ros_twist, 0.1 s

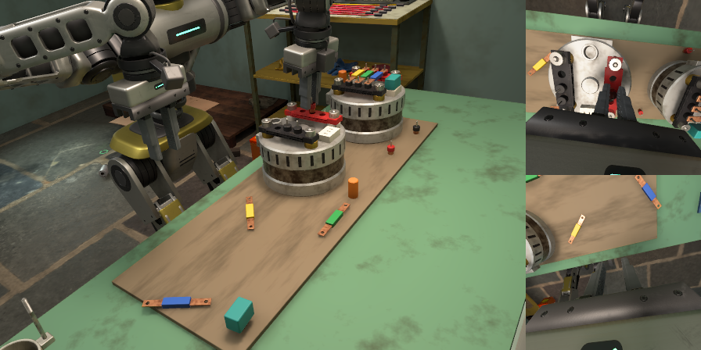R 360 -314 1033, 0 0 -100, 1 -100 0, 30. L 426 12 999, -11 2 -99, 12 99 1, 14. Base. Camera 890 -689 1338, -56 64 -52, 79 61 -10

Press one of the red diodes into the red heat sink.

right_twist: {linear: {x: 0.000, y: 0.000, z: 0.000}, angular: {x: 0.00, y: 0.00, z: 0.00}}
right_gripper: {position: 0.030}
left_twist: {linear: {x: 0.004, y: 0.002, z: -0.035}, angular: {x: 0.00, y: 0.00, z: 0.00}}
left_gripper: {position: 0.000}
cmd_vel: {linear: {x: 0.000, y: 0.000}, angular: {z: 0.00}}
